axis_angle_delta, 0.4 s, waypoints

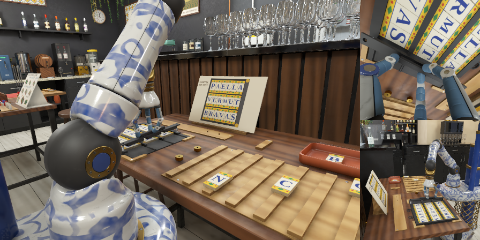R 425 313 49, 3 0 -100, 100 0 3, 40, tips 0 -56 147, 11 8 146, -11 9 146. Base. Camera -63 -344 291, 68 69 -25, 70 -71 -4

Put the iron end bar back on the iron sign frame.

position: 0.0 0.0 -0.3; rotation: -0.12 -0.98 0.13 0.6; gripper: 3.9; thumb: 0.0 0.7 0.0; index: -2.7 -0.6 -1.7; middle: 2.7 -0.6 -1.7
base: 0.0 -0.1 0.0
